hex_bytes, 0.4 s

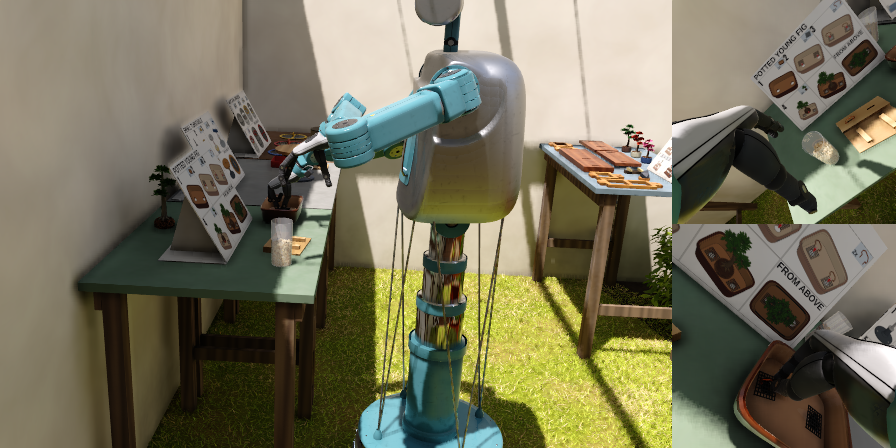R -164 631 2145, 0 100 0, -99 0 11, 0, tips 15 38 125, 17 51 125, 7 44 72. L -62 435 1744, 0 100 0, 100 0 -5, 96, tips 15 12 123, 21 -106 124, 4 -106 125. Base. Camera 678, 1 30 95, 100 -4 0

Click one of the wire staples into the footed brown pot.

7F38067EB800800800FFF7FC8277FE8007E8802800800800800800800800800800000800800800800800800800800800800800800
